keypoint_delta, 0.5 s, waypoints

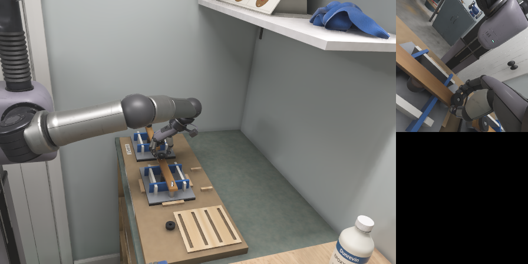R -75 585 957, 1 100 0, -98 1 -18, 21, tips 11 22 105, 20 56 105, 4 55 105, -8 35 48. Base. Camera 679, 4 45 89, 100 -9 0

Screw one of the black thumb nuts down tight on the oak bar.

R502501498468500468528499531t504513496i499492498m500495498r500501499 B500500500
